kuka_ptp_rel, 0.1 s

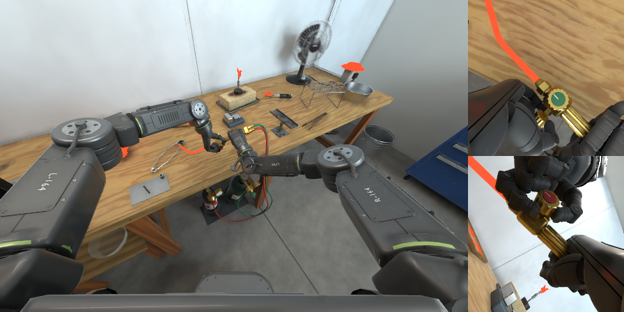R joints 74 14 -119 69 -52 -57 123, 686 12 882, 90 16 -40, 29 48 83, 0, tips 17 53 92, 17 36 54, 3 33 53, -8 30 49, -18 29 47. L joints 86 23 -100 63 114 -71 132, 594 43 884, -1 -84 -54, 20 -53 82, 5, tips 15 -27 90, 15 -49 92, 5 -39 52, -9 -36 47, -18 -35 43. Torso joints 689. Base. Head 0 49. Camera 134 0 1356, 66 0 -75, 0 -100 0

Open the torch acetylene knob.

L: PTP_REL {A1 -0.04, A2 -0.01, A3 0.04, A4 -0.01, A5 -0.05, A6 0.00, A7 0.01}
L: GRIP(0.0)
